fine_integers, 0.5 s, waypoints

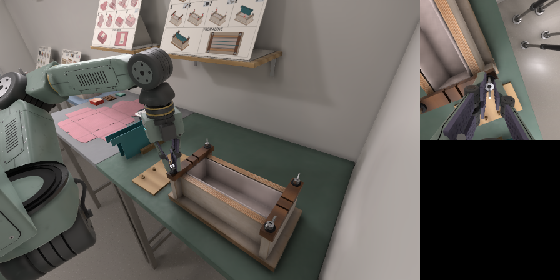R 497 2 146, 1 0 -100, -91 41 0, 11. Base. Camera 252 -349 478, 64 55 -54, 62 -78 -5
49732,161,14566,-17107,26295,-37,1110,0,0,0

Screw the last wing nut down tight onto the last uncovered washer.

49790,108,14229,-11644,29163,-30,18,0,9,0
